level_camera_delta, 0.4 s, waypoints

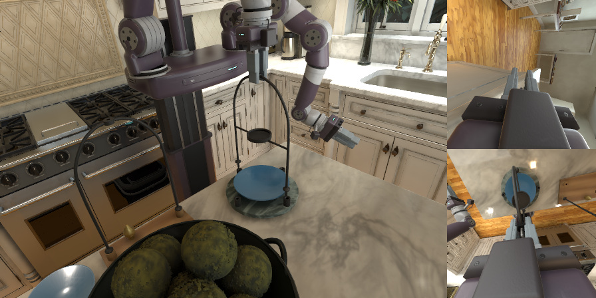R 69 198 674, -1 100 0, -77 -1 -64, 17. L 431 526 847, 77 44 -46, 22 -86 -45, 18. Base. Camera 587, -5 51 86, 100 10 0

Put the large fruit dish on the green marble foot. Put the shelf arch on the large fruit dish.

R498499499500500500483 L499500499 B500500500
